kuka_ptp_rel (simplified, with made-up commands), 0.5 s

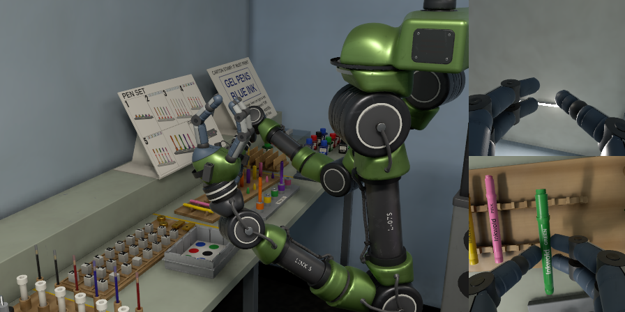R joints 7 33 83 44 -103 90, 694 -215 922, 27 3 -96, 4 -100 -2, 7, tips 0 -13 146, 12 12 147, -12 11 147. L joints 39 -17 142 -19 29 42, 277 387 1348, -22 2 98, 95 23 21, 16, tips 0 17 145, 12 -16 146, -12 -16 147. Torso joints 575. Base. Camera -247 1141 1545, 53 -79 -30, -83 -56 0

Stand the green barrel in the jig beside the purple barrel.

R: PTP_REL {A1 19.93, A2 -28.54, A3 22.70, A4 26.71, A5 18.33, A6 -48.74}
R: GRIP(0.0)
L: PTP_REL {A1 -0.16, A2 0.14, A3 -0.19, A4 0.05, A5 -0.04, A6 -0.20}
